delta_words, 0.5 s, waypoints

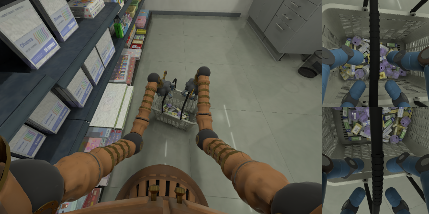R 233 806 699, -12 97 23, -32 -25 91, 56, tips 0 -38 179, 37 0 179, 0 37 179, -38 0 179. L 59 807 726, 37 85 38, 82 -49 30, 56, tips 0 38 179, 39 0 179, 0 -37 179, -37 0 179. Camera 1251, 0 82 58, 100 0 0

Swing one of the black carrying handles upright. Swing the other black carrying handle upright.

R right 25 up 88 near 26 tipaway 0 open 1t500500500i500500500m500500500r500500500 L left 48 up 78 near 28 tipaway 0 open 1t500500500i500500500m500500500r499500500
